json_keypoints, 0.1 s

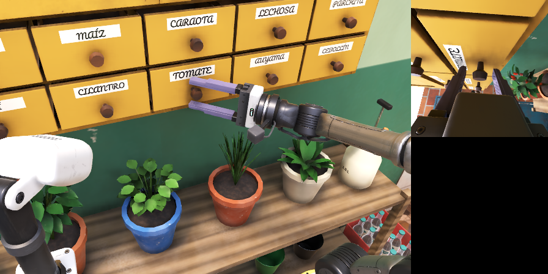R 340 202 1297, 68 73 2, 0 4 -100, 46. Camera -232 421 1662, 72 -31 -62, -38 -93 2
{"arm": {"points": [258.4, 114.0, 1293.9, 339.8, 201.0, 1329.9, 339.6, 203.3, 1263.7]}}

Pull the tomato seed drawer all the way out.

{"arm": {"points": [260.1, 111.4, 1292.9, 341.5, 199.1, 1308.9, 341.4, 200.0, 1282.7]}}
